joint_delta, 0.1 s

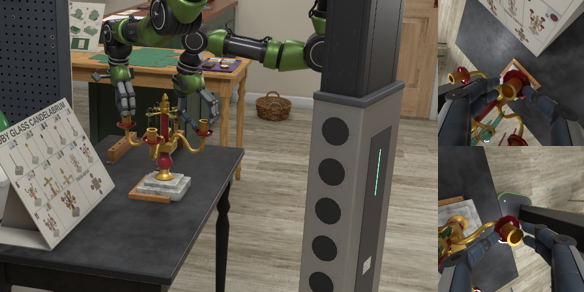R joints -25 -6 104 -3 -82 -169, 373 -80 968, -38 -9 -92, -89 -23 39, 37, tips 0 -28 145, 12 26 147, -12 27 146. L joints -24 38 44 4 -68 171, 590 -2 968, -39 22 -89, 75 -49 -45, 37, tips 0 27 145, 12 -27 147, -12 -27 147. Torso joints 822. Base. Camera -648 1371 1491, 52 -79 -32, -83 -56 3

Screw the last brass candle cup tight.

R500499497500504500491t500508500i500491500m500492500 L501502492500506499491t500492500i500509500m500509500 B500500500
